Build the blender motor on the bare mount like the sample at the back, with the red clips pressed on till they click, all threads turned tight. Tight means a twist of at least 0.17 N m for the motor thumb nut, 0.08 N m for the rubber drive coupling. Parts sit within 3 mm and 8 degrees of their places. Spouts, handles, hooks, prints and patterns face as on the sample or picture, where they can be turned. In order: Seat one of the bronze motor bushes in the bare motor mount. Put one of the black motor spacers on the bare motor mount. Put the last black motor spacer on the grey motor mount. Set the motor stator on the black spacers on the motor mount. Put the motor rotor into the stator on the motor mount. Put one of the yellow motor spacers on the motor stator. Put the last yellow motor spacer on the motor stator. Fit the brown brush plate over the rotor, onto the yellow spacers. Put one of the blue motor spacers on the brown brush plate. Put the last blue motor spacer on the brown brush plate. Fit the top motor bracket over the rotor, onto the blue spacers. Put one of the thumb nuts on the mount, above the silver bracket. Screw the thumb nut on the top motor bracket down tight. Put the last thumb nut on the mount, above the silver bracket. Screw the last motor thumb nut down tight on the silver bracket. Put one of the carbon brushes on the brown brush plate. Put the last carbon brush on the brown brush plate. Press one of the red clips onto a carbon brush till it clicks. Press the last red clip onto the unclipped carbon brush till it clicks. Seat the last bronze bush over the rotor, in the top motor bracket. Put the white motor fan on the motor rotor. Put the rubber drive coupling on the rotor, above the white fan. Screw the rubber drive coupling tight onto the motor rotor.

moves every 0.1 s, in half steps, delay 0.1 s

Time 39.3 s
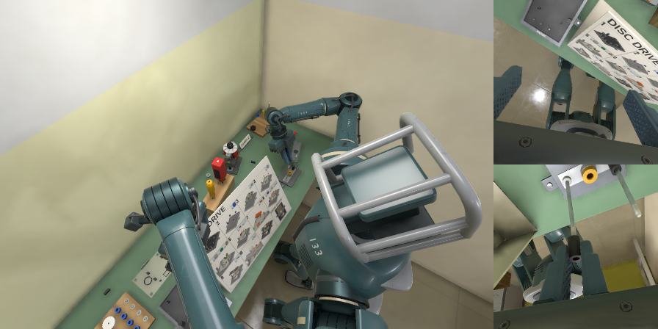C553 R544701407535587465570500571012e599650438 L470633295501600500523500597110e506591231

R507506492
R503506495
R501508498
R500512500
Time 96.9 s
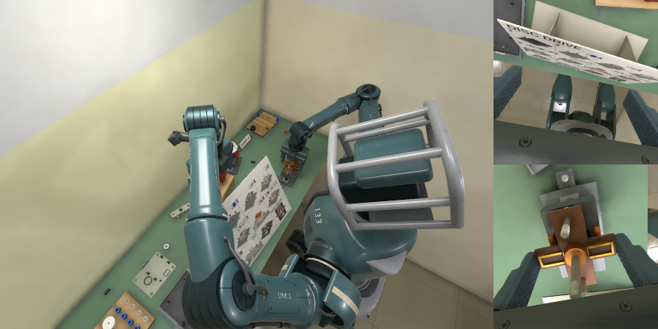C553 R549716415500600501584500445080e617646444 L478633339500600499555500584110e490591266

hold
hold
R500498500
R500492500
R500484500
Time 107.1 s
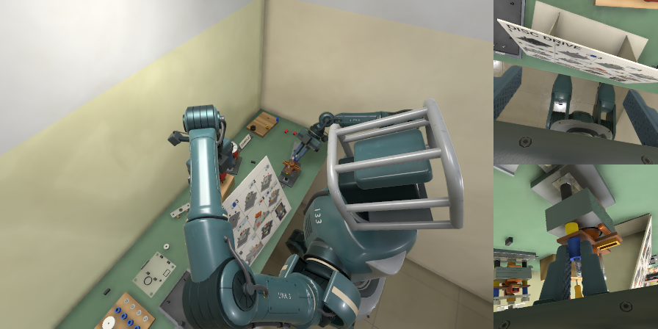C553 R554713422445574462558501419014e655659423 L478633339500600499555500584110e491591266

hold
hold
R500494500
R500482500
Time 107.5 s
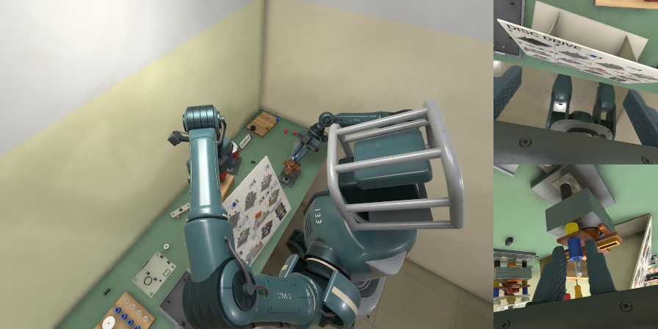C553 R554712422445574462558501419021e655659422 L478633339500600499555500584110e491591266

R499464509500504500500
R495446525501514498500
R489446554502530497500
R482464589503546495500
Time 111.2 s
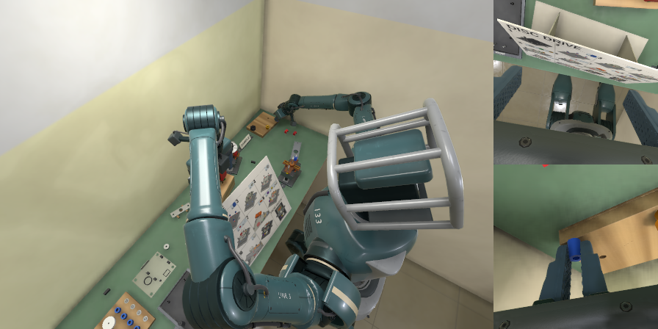C553 R542730508471586541419501442012e614655445 L478633339500600499555500584110e491591266

R492476486500488500500
R481468470500472500500
R472468453500454500500
R464476435500440500500
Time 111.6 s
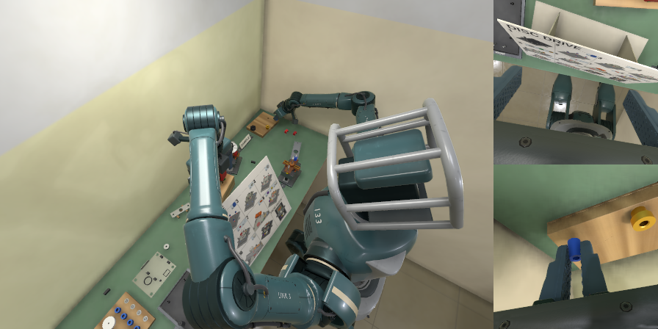C553 R538724502464587535432501427012e618654444 L478633339500600499555500584110e491591266

R459482427500434500500
R457484424500430500500
R462482422500430500500
R469482419500430500500
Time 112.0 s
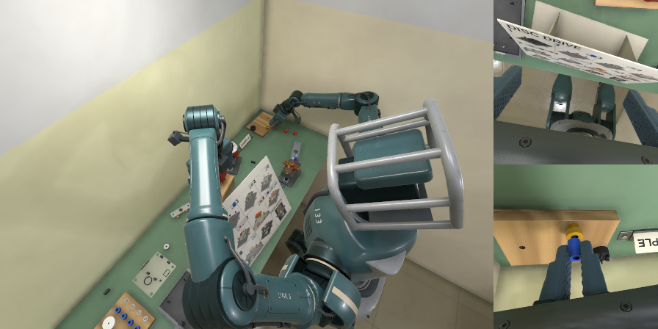C553 R529720486452587513477501403012e619654443 L478633339500600499555500584110e491591266

R474482418500430500500
R479480418500430500500e488494505
R484480416500428500500e484494504
R487482416500428500500e480496507
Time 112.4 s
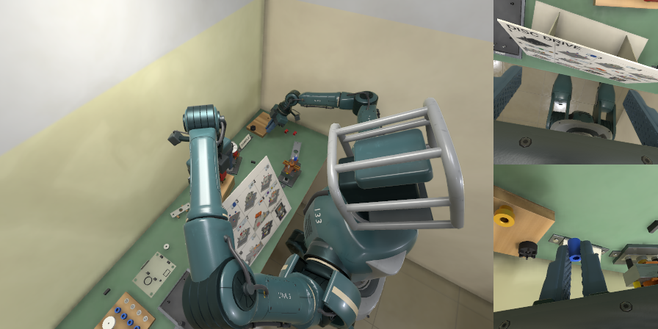C553 R524716468452587486530501404012e617653444 L478633339500600499555500583110e491591266

R493482417498430499500e477498503
R502480418498430499500e479498504
R511480418500430500500e482498503
R518480418500430500500e483494502
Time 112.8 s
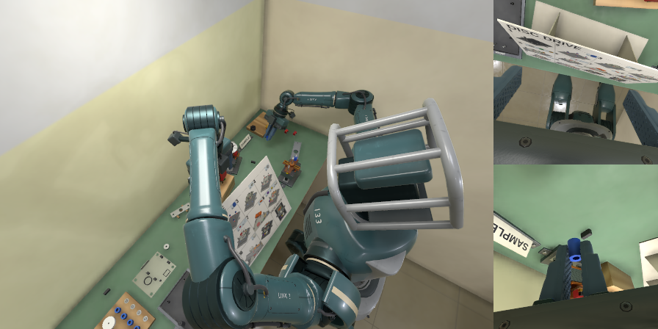C553 R524711449466587464574501433012e613653445 L478633339500600499555500584110e491591266

R522482420500430500500e483490502
R525482422500432500500e482496503
R530482422500430500500e483496502
R536482426498430499500e480496502
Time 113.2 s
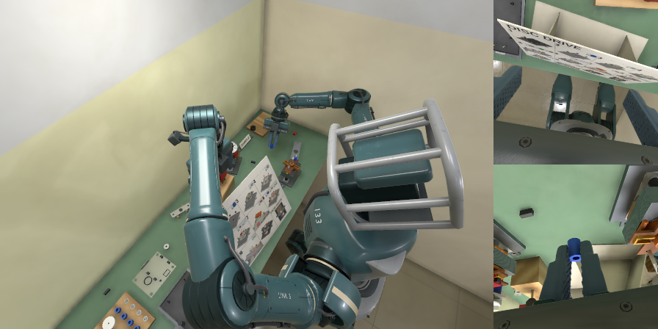C553 R530707430492587451599501486012e609651445 L478633339500600499555500583110e491591266

R539482430498432499500e478492501
R541482431501432498500
R543482435501432498500
R541484438500434500500
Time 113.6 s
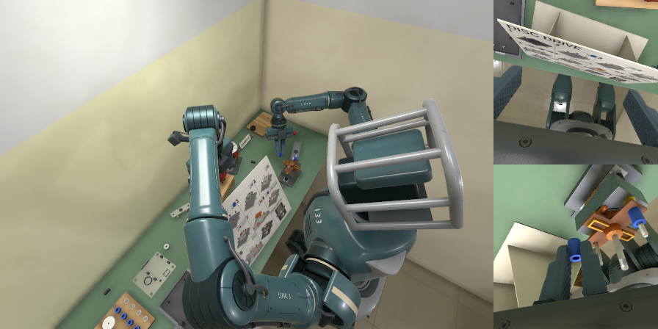C553 R538703417515587453595500531012e605650446 L478633339500600499555500584110e491591266

R532488449498448499500
R522490467498466499500
R513494482500480500500
R504498493500492500500
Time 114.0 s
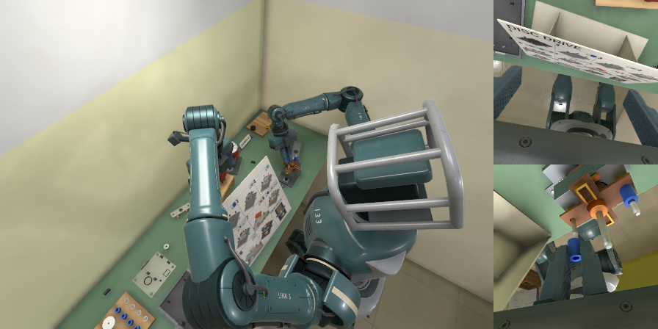C553 R543701409528587460582500557012e601649446 L478633339500600499555500583110e491591266

hold
hold
hold
R502500497
R504502493
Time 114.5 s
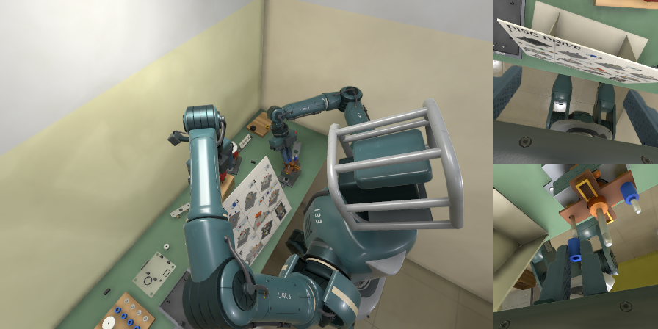C553 R543701408529587460582500558012e601649446 L478633339500600499555500583110e491591266

R508504491
R508504491
R504506493
R502508497
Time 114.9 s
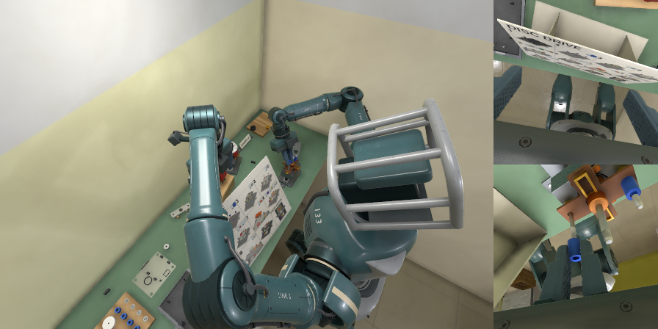C553 R545702406529587460582500558012e602650446 L478633339500600499555500583110e491591266

R501510498
R500512500
R500522500
R500532500
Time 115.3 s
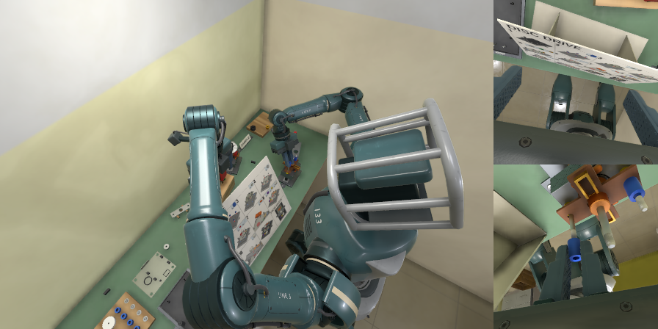C553 R545704406529587460582500558012e602651446 L478633339500600499555500584110e491591266

R500538500e496506500
R500536500
R499524502
R500512500
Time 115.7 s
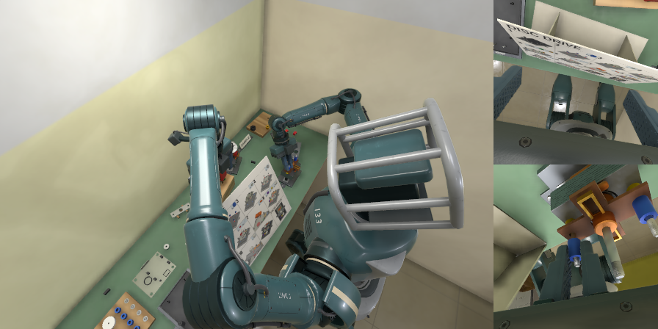C553 R545712406529587459582500558012e601652446 L478633339500600499555500584110e491591266

R500504500
hold
hold
R500500500500500500510
R500500500500500500508
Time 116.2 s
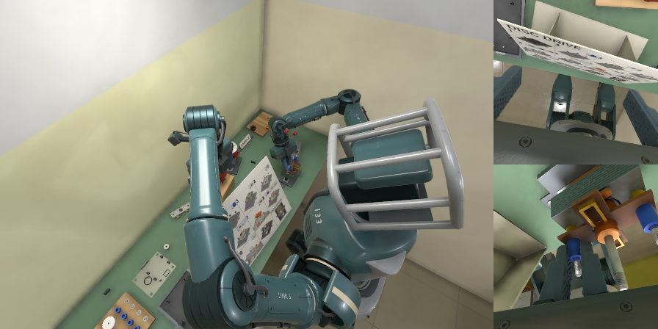C553 R545713406529587460582500558012e601653446 L478633339500600499555500584110e491591266

hold
hold
R500496500
R500490500
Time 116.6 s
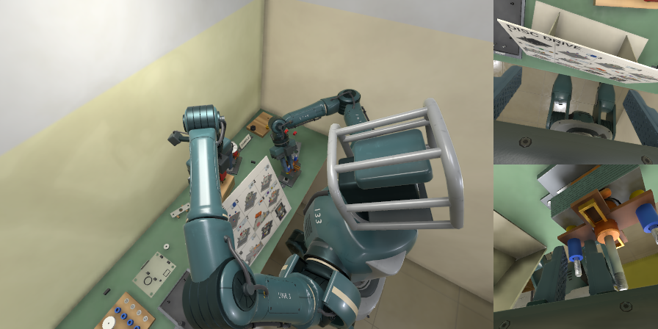C553 R545713406529587460582500558020e601652446 L478633339500600499555500584110e491591266

R500478500
R500464500
R500454500
R500452500
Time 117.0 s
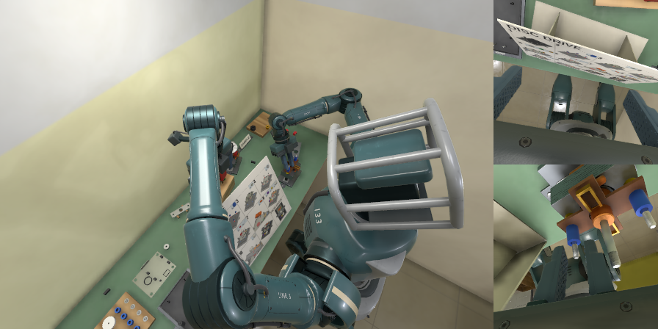C553 R545706406529587460582500558020e602650446 L478633339500600499555500584110e491591266

R500460500
R500472500
R500486500
hold
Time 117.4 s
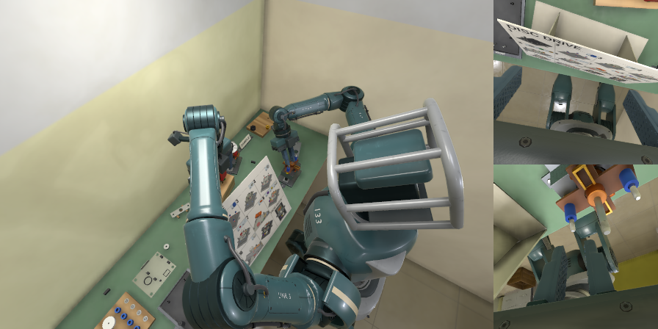C553 R545699406529587460582500558020e602649446 L478633339500600499555500583110e491591266

hold
R500500500
hold
R500496500
R500490500
R500480500
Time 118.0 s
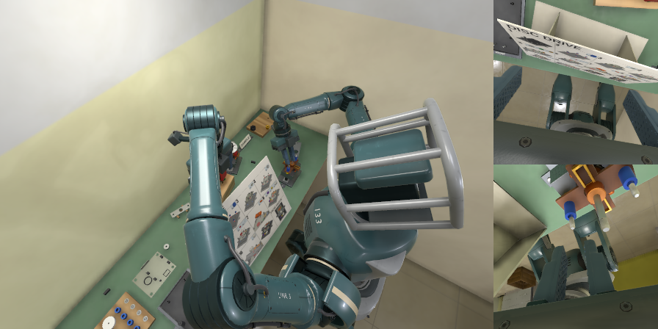C553 R545698406529587459582500558020e602648446 L478633339500600499555500583110e491591266

R500470500
R500470500
R500476500e503486499
R500486500
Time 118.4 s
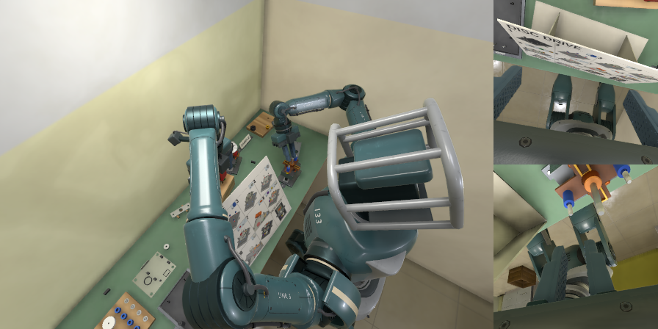C553 R545692406529587459582500558020e602646446 L478633339500600499555500584110e491591266

hold
hold
hold
B500500497
B499501489
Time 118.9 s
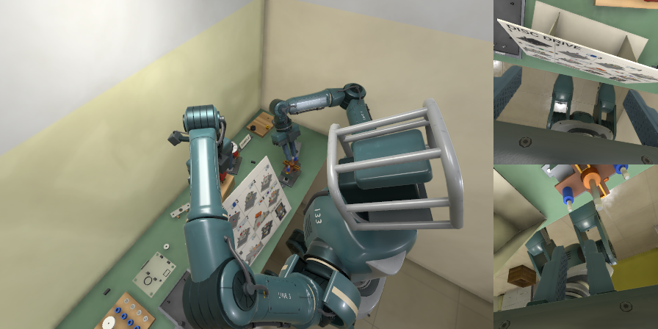C553 R545691406529587459582500558020e603646445 L478633339500600499555500583110e490591266

R500500500 B498501476
B497502464
B496502452
B495503443
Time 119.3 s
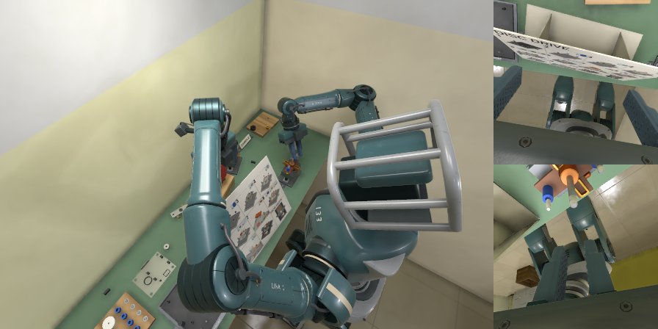C553 R555691408524587457587500549020e617646441 L482633348500600499563500577110e487591274

B495503435
B495503430
B494503426
B494504424
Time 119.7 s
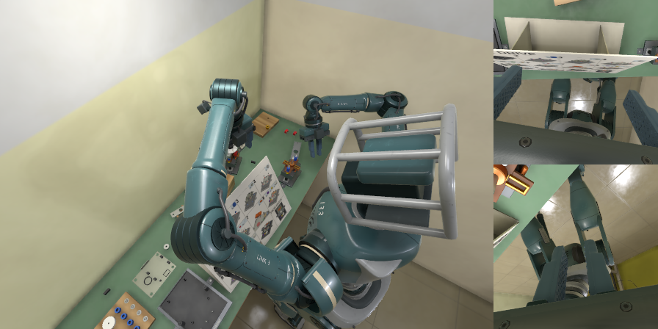C553 R577691408515587452596500530020e644646428 L493633365500600499578500562110e482591292

B494504425
B494504428
B495503434
B496503441
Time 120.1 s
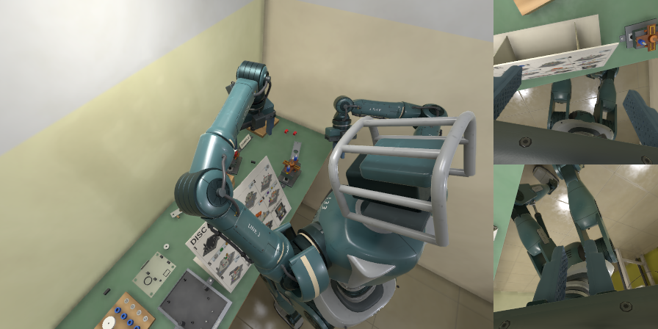C553 R599691404504587450600500508020e668646408 L507633380500600499590500544110e480591311

B496502450
B497502460
B498501472
B499501485
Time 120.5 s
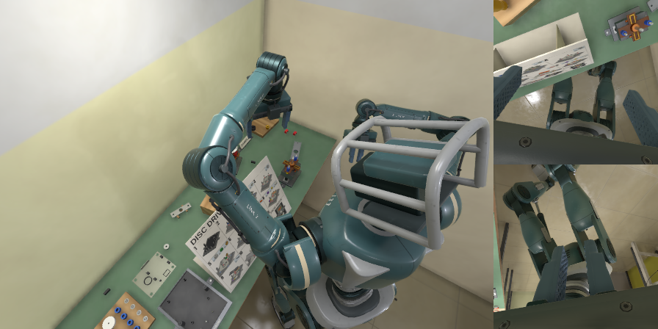C553 R611691399497587450600500495020e680646395 L517633387500600499595500532110e481591322

hold
hold
L486510496500498500492 B500500500
L469522493
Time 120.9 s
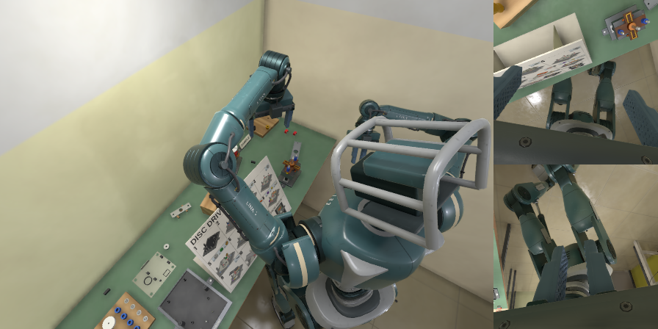C553 R611691399497587450600500495020e681646394 L516634387500600499595500532104e481592322

L441540486500496500500e445536484
L415556482500494500500
L401566479500492500500
L398570477500492500500
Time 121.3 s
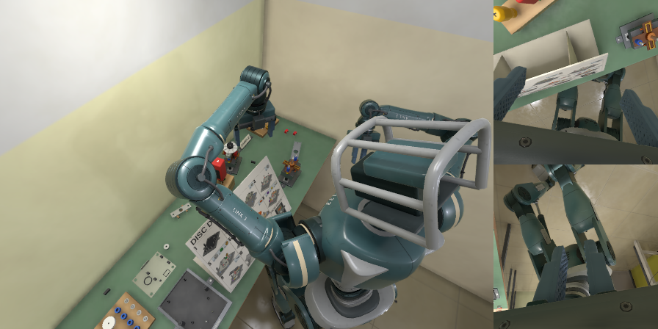C553 R611691399497587450600500494020e681646394 L500645383500600499593500536102e467601317

L398570477500492500500e435570461
L397570479500492500500e442570461
L397570479499492502500
L398570477499492502500e458572461
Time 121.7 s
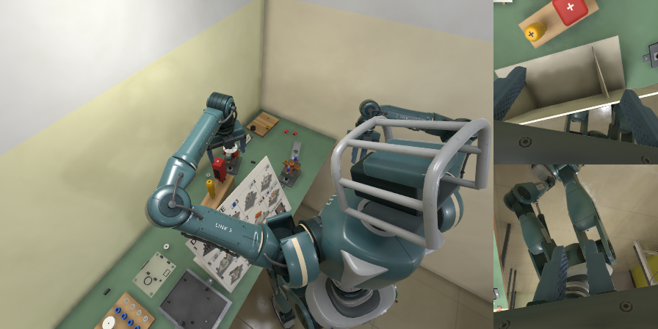C553 R611691399497587450600500494020e681645394 L477661379500600499591500541102e454616308

L398570477500492500500
L395570478500492500500
L396568476499492502500e477562468
L398570477499492502500
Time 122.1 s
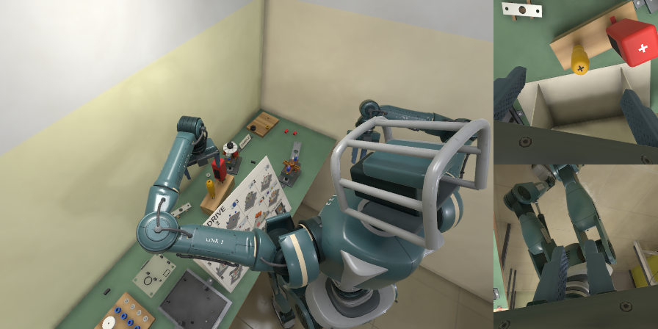C553 R611691399497587450600500494020e681646394 L454676374501600499589500547102e448631300

L406576479502492501500
L413582481502492501500e491548481
L430594484499492502500e492550490
L446608489499492502500e494542494
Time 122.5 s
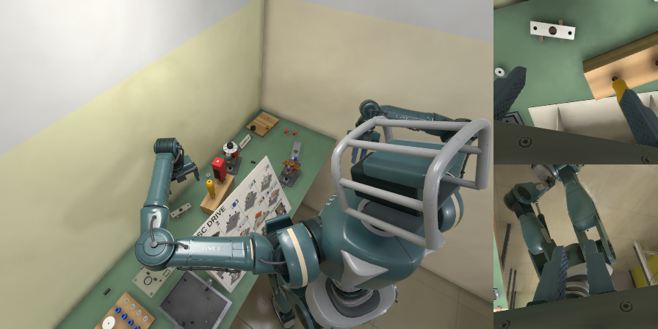C553 R611691399497587450600500494020e681646394 L435694370501600499586500552102e445642296

L458616492502492501500e496526502
L465618493502492501500e497526505
L471612494502492501500
L477600496500494500500
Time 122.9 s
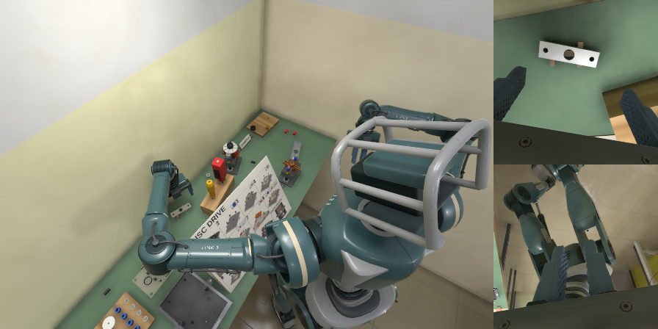C553 R611691399497587450600500494020e681646394 L427720368501600500582500557102e445648297

L487570499
L496540500
L500516500
hold
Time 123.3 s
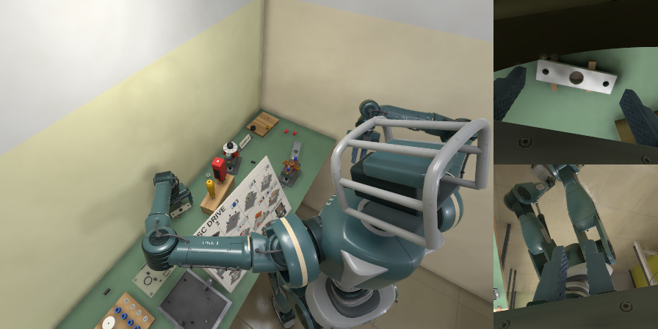C553 R611691399497587450600500494020e681646394 L426730368501600499582500558102e445650300

L500500500
L500500500
hold
L500502500
L500508500500498500500
L499518502
L499524502
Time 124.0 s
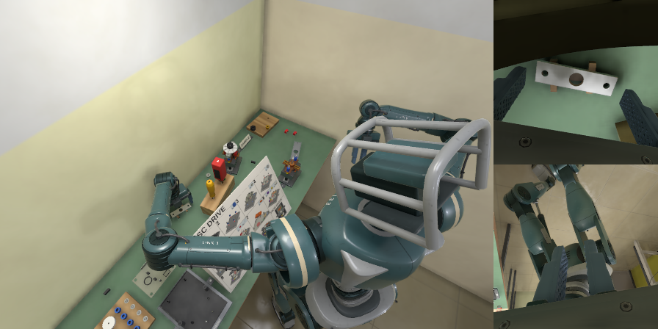C553 R611691399497587450600500494020e681646394 L425732368501600500581500559102e445651301

L502522501
L501518498
hold
L500502500
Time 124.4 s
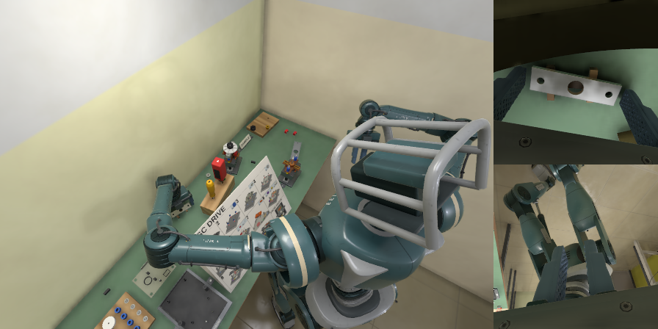C553 R611691399497587450600500494020e681646394 L425736368501600500581500559102e445651302

hold
hold
L500500500500500500460
L500500500500500500460
L500500500500500500460
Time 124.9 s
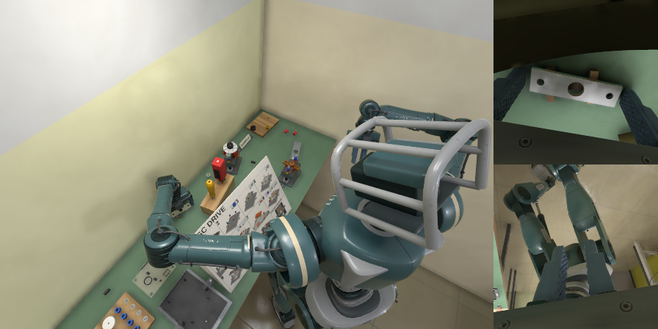C553 R611691399497587450600500494020e681646394 L426736368501600500581500559093e445651302

L500500500500500500460
L500500500500500500490
L500500500500500500490
L500498500500500500490
L500482500
L500458500
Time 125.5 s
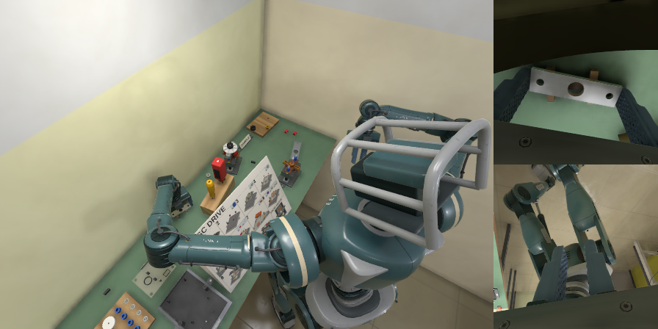C553 R611691399497587450600500494020e681646394 L426736368501600500581500559091e445651301

L500422500
L502392501
L513378510500498500500
L526380522500496500500
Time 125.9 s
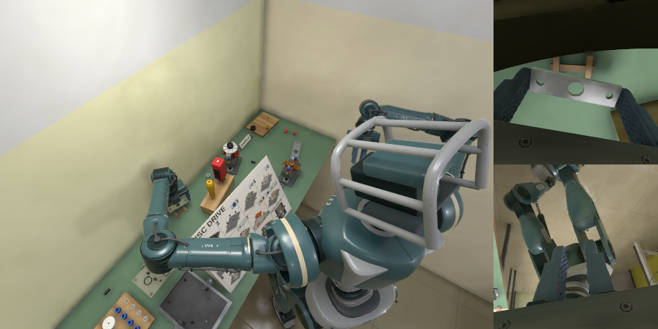C553 R611691399497587450600500494020e681646394 L426717368500600500581500559091e445648297

L543390537500494500500
L558398551500494500500
L567400556500492500500e507456551
L570402558498492499500e512450558
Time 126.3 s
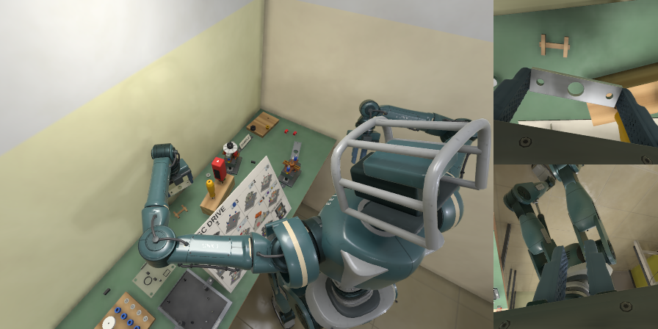C553 R611691399497587450600500494020e681646394 L436693377500600500578500562091e446641304

L569402557500492500500e516452560
L568406558500492500500e522450562
L572416559500492500500
L579434558500492500500
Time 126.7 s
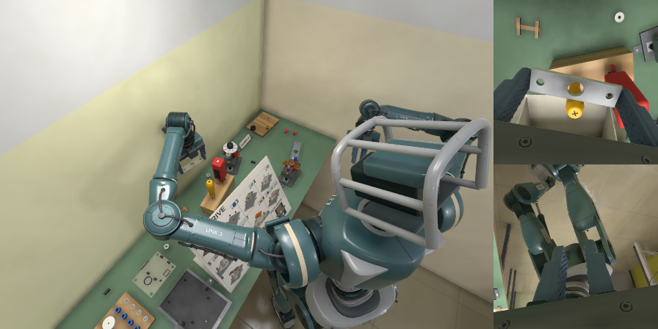C553 R611691399497587450600500494020e681646394 L451672389500600500574500567091e450630317

L588470559500492500500
L598506558500492500500
L607530554501492498500e530488559
L614542551501492498500e534490560
